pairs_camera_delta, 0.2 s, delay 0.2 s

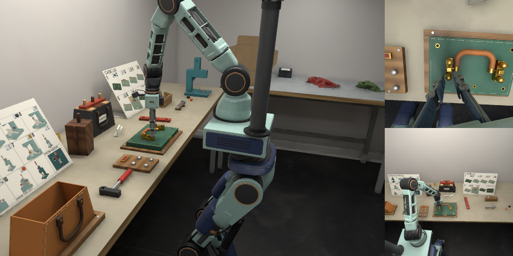R -184 13 1541, -4 94 35, -6 -35 93, 24. Base. Camera 638, 4 -94 -35

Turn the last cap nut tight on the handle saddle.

position x=-1 y=+0 z=+0 rotation rx=+1.8 ry=-51.2 rz=-19.3 | base forward=+0 left=+0 turn_left=+0.0
